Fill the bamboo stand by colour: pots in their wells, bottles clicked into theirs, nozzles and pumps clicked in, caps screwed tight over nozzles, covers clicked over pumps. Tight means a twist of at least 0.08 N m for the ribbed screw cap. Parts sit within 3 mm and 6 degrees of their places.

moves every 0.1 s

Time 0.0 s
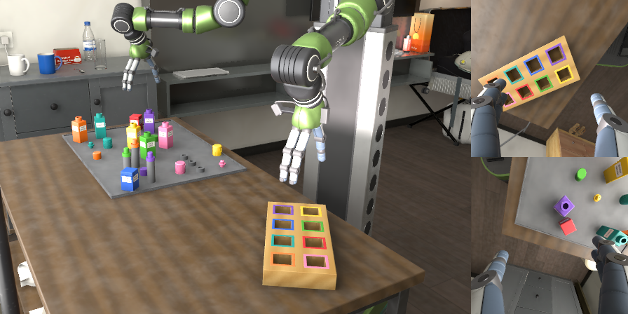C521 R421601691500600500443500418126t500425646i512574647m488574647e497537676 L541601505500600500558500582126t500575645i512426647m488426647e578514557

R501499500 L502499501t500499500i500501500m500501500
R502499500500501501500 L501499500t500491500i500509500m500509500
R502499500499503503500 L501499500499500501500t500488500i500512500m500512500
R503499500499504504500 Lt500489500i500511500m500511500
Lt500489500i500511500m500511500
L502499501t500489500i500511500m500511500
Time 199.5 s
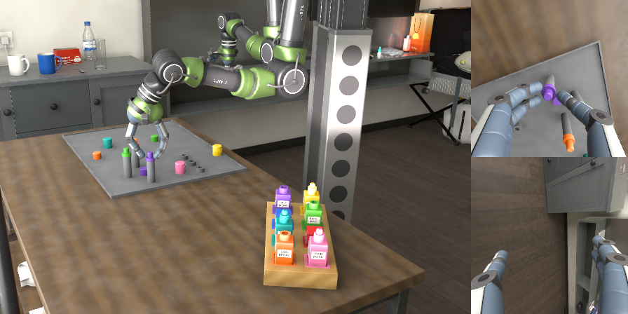C521 R483612794467577554459437566126t500425646i512574647m488574647e539575704 L446620569505600500400505492023t500520645i512481646m488481647e537576607

Lt500495500i500505500m500505500
Lt500495500i500505500
Lt500495500i500505500m500505500
Lt500495500i500505500m500505500
Lt500495500i500505500m500505500
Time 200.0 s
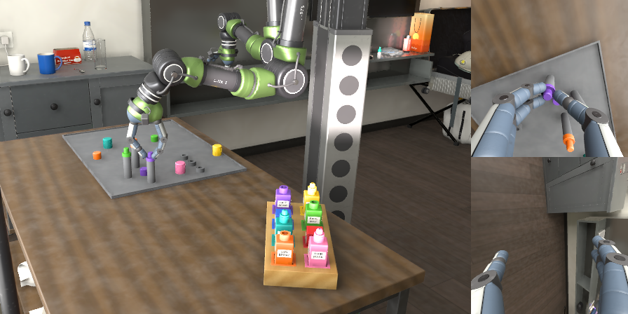C521 R483612794467577554459437566126t500425646i512574647m488574647e539575704 L446620569505600500400505492010t500514646i512487647m488487647e537576607

Lt500495500i500505500m500505500
Lt500499500i500501500m500501500
Lt500496498i500503498m500503498
Lt500493496i500506497m500506497
Lt500492496m500507497
L501493500t500492497i500507497
L501481500
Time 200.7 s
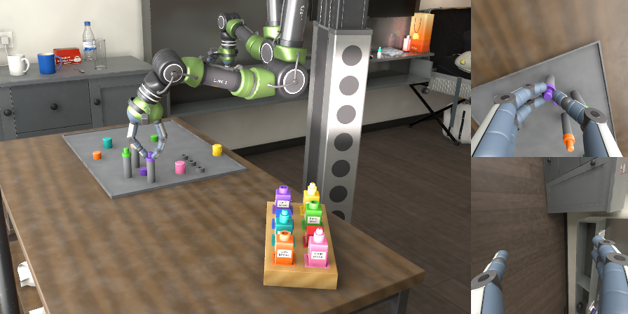C521 R483612794467577554459437566126t500425646i512574647m488574647e539575704 L446619569505600501400505492007t500511645i512487647m488488647e537576607

L501464500
L501448500
L509444495
L524450486500498500500
L540464476500496500500
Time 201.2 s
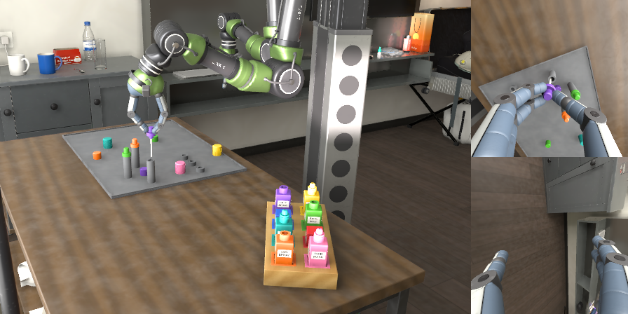C521 R483612794467577554459437566126t500425646i512574647m488574647e539575704 L449600567505600500400505491007t500511645i512487647m488488647e534576606

L550478469500495500500
L555489466500494499500
L557494465500494499500
L558496465500494499500
L557496465500494500500
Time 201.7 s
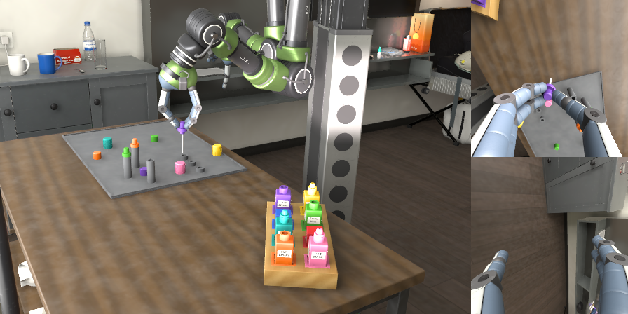C521 R483612794467577554459437566126t500425646i512574647m488574647e539575704 L472593552504600501402504483007t500511645i512487647m488488647e541577608

L557496465500494499500
L557496465499494499500
L557496465499494499500
L558496465500494499500
L558496464500494499500
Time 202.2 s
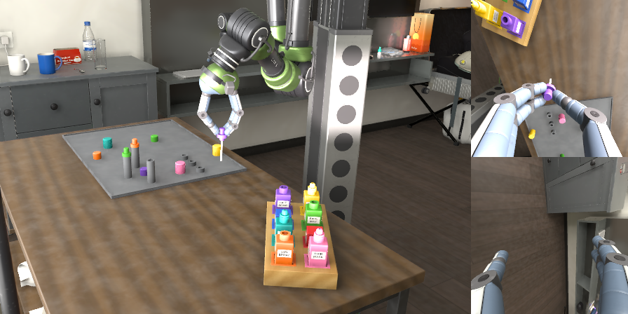C521 R483612794467577554459437566126t500425646i512574647m488574647e539575704 L497592537504600501404504474007t500511645i512487647m488488647e543577609

L557496464500494499500
L557496464499494500500
L557497465500494500500
L553501467500494499500
L545508472500495499500
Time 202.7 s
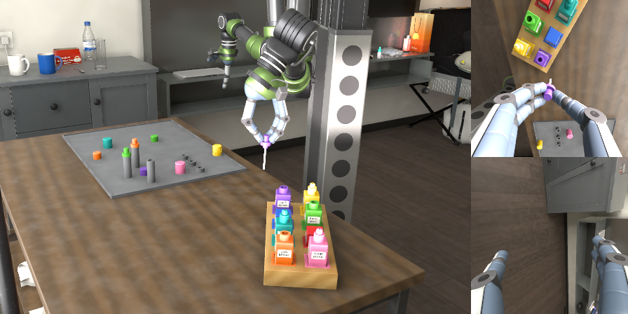C521 R483612794467577554459437566126t500425646i512574647m488574647e539575704 L522591521504600502406504465007t500511645i512487647m488488647e543576601

L532513480
L519514489499498499500
L508510496
hold
hold
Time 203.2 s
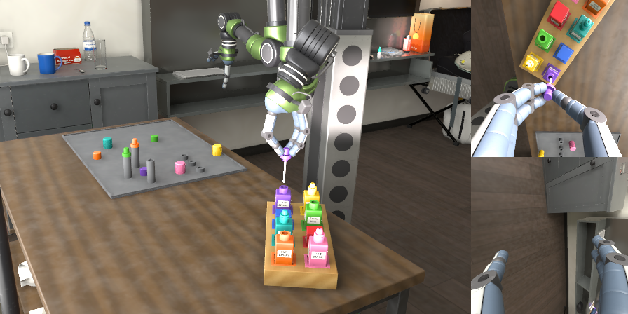C521 R483612794467577554459436566126t500425646i512574647m488574647e539575704 L531596516505600502408505462007t500511645i512487647m488488647e544576600

L500500500500500500500
hold
hold
hold
L501499501
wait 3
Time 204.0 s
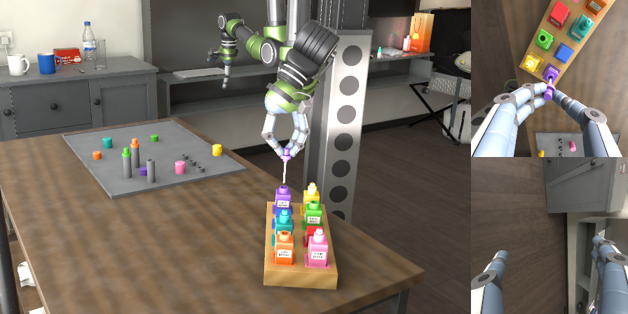C521 R483612794467577554459437566126t500425646i512574647m488574647e539575704 L531596516505600502408505462007t500511645i512487647m488488647e544576599

L500503501501500499500
L499505502501500498500
L499507502
L500507501
L501507500
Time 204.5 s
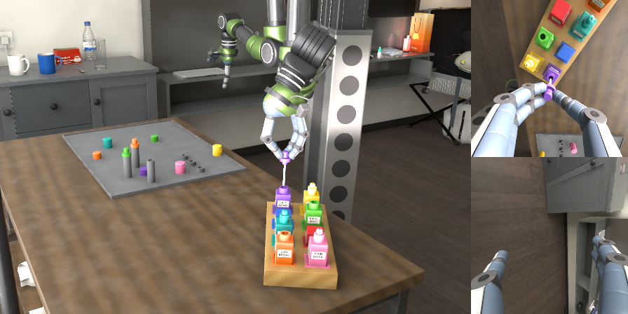C521 R483612794467577554459437566126t500425646i512574647m488574647e539575704 L530598516507600503408507462007t500511645i512487647m488488647e544576600

L501509500
L501517501
L500526501
L500531501
L500529501500500500500
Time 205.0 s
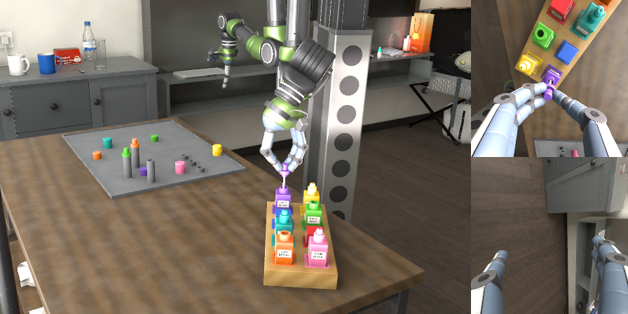C521 R483612794467577554459437566126t500425646i512574647m488574647e539575704 L530606516507600503408507462007t500511645i512487647m488488647e544576603

L501521501
L501513501
L501508500
L500506500
hold
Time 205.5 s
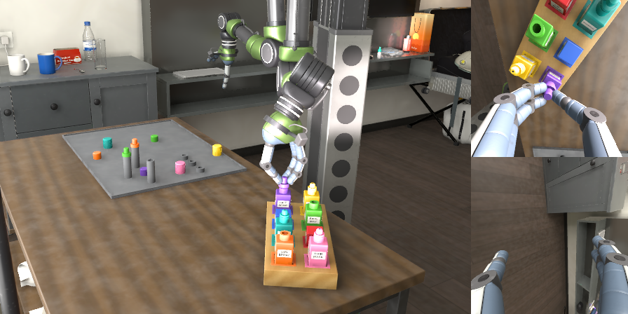C521 R483612794467577554459437566126t500425646i512574647m488574647e539575704 L530613516507600503408507462005t500510645i512487647m488489646e544576605

L500502500
hold
hold
L500504500t500491496i500510497m500509497
L500507501t500490495i500510496m500509496
L500511501
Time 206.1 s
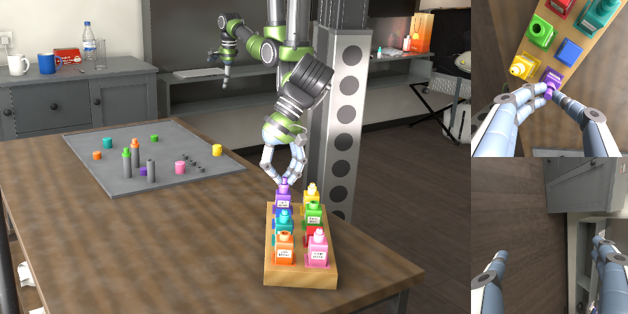C521 R483612794467577554459437566126t500425646i512574647m488574647e539575704 L530613516507600503408507462005t500510644i512487647m488489646e544576605

L501515502
L501517503
L501519503
L501520503
hold
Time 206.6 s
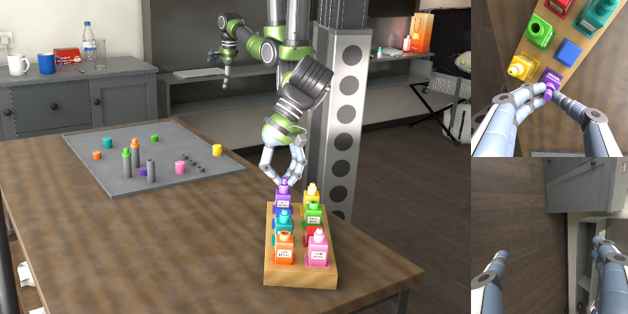C521 R483613795467577554459437566126t500425646i512574647m488574647e539575704 L530614516506600501408506462006t500509642i512486646m488487646e544576606

L501516503
L501512502
L501508501
L501505501
hold
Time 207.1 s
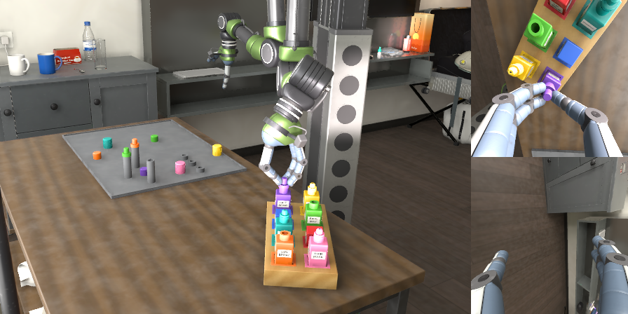C521 R483612794467577554459437566126t500425646i512574647m488574647e539575704 L530614516506600502408507462006t500509643i512486646m488487646e544577605

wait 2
L501502501t500493498i500510497m500509497
L501500501t500495500i500508498m500507498
L501498501t500497500i500506498m500506498
L501497501t500498500i500505498m500504498
L501496501t500499500i500504499m500503499
